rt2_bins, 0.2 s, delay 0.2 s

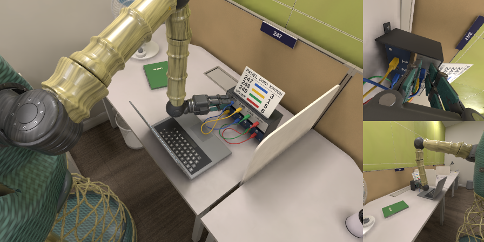R 594 -620 115, 42 -91 -1, 1 -1 100, 20. Base. Camera -178 -601 895, 61 15 -78, 25 -97 1

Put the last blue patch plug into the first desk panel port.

0 121 144 136 127 128 127 209 128 128 128
